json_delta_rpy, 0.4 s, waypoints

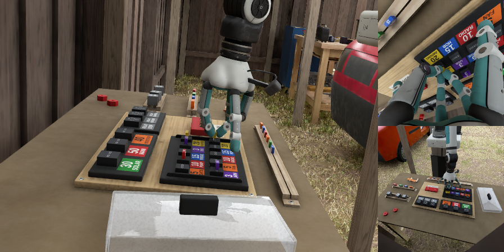R 515 163 913, 14 -1 -99, 99 -4 14, 2, tips 0 -8 145, 100 -33 140, 6 8 146, -6 8 146, -100 -33 140. Base. Camera 592 1028 1153, -3 -96 -26, -100 0 8

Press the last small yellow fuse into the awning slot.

{"arm": {"position": {"x": 1.5, "y": -0.6, "z": -6.3}, "grip": 0.02, "thumb": {"thumb_x": 0.0, "thumb_y": 18.2, "thumb_z": -12.1}, "index": {"index_x": -7.5, "index_y": 2.3, "index_z": 4.0}, "middle": {"middle_x": -11.8, "middle_y": -15.8, "middle_z": -12.7}, "ring": {"ring_x": 11.2, "ring_y": -15.4, "ring_z": -12.6}, "little": {"little_x": 8.1, "little_y": 2.4, "little_z": 4.0}}}
